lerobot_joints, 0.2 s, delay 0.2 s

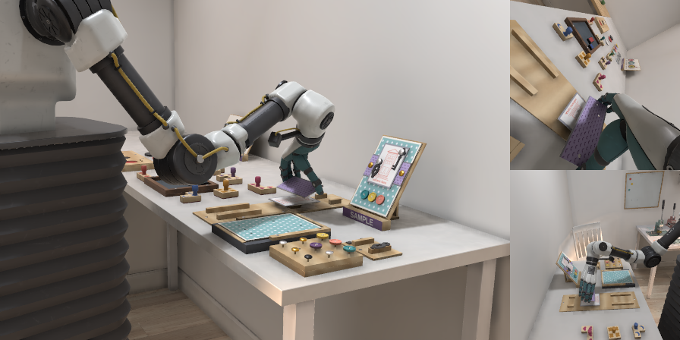R joints 29 13 89 44 -89 -75, 565 -226 59, 31 -7 -95, 24 97 1, 96, tips 14 -20 118, 22 117 118, 5 116 120, -12 109 120, -28 107 100. Torso joints 354. Base. Camera -471 -1156 379, 67 71 -20, 73 -68 1
{"j1.pos": 29.0, "j2.pos": 12.7, "j3.pos": 88.8, "j4.pos": 44.5, "j5.pos": -88.8, "j6.pos": -75.2, "grip.pos": 100, "thumb_x.pos": 14.0, "thumb_y.pos": -20.2, "thumb_z.pos": 118.3, "index_x.pos": 21.6, "index_y.pos": 117.1, "index_z.pos": 117.7, "middle_x.pos": 4.8, "middle_y.pos": 116.1, "middle_z.pos": 120.3, "ring_x.pos": -12.0, "ring_y.pos": 109.0, "ring_z.pos": 120.3, "little_x.pos": -28.0, "little_y.pos": 107.1, "little_z.pos": 100.3, "t1.pos": 354.4, "forward.pos": 0.0, "left.pos": 0.0, "turn_left.pos": 0.0}

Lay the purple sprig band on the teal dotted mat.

{"j1.pos": 13.4, "j2.pos": 22.7, "j3.pos": 109.4, "j4.pos": 52.7, "j5.pos": -86.7, "j6.pos": -67.8, "grip.pos": 100, "thumb_x.pos": 13.9, "thumb_y.pos": -13.2, "thumb_z.pos": 120.3, "index_x.pos": 21.1, "index_y.pos": 107.7, "index_z.pos": 121.5, "middle_x.pos": 5.1, "middle_y.pos": 109.0, "middle_z.pos": 122.2, "ring_x.pos": -12.1, "ring_y.pos": 109.0, "ring_z.pos": 120.3, "little_x.pos": -28.0, "little_y.pos": 107.0, "little_z.pos": 100.4, "t1.pos": 354.5, "forward.pos": 0.0, "left.pos": 0.1, "turn_left.pos": 0.0}
